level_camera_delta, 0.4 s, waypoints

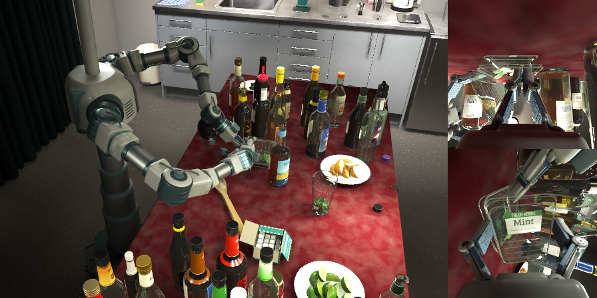R 114 992 1423, 24 41 88, 11 -91 40, 92. L 96 1029 1483, 68 71 -18, 27 -1 96, 1. Camera 1963, 0 57 82, 100 0 0

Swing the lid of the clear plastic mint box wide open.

R500500500498500501504 L500500500499500500504
